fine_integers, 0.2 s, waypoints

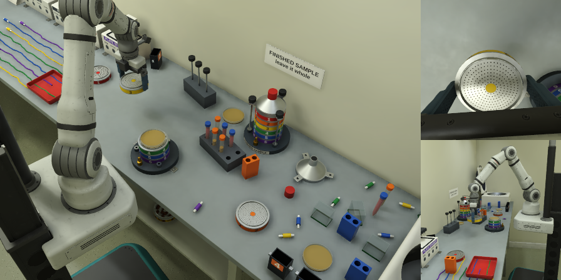R 432 348 163, 0 1 -100, 27 -96 -1, 107. Base. Camera -146 -852 1203, 43 54 -72, 79 -62 0
43173,34771,16281,-31009,-4333,-39,10665,0,0,0

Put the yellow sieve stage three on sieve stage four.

39896,23452,17728,-31167,-3661,-88,9689,5,0,1
